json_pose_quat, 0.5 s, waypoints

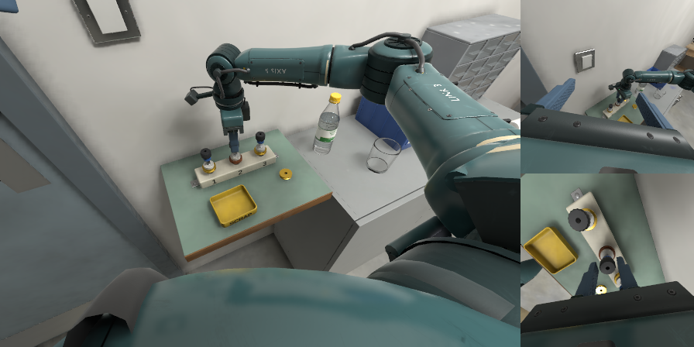R 544 -183 108, 2 0 -100, 96 -28 2, 34. L 435 90 476, 67 -67 -33, -73 -68 -10, 110. Base. Head -27 49. Camera 99 -36 511, 58 -30 -75, -46 -89 0
{"right": {"position": [0.544, -0.183, 0.108], "rotation": [0.006, 0.799, 0.601, 0.009], "gripper": 0.034}, "left": {"position": [0.435, 0.090, 0.476], "rotation": [0.193, 0.736, -0.352, 0.545], "gripper": 0.110}, "base": [0.000, 0.000, 0.000], "head": [-0.474, 0.854]}

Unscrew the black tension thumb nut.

{"right": {"position": [0.544, -0.183, 0.107], "rotation": [0.003, 0.996, 0.083, 0.009]}, "left": {"position": [0.435, 0.091, 0.476]}}
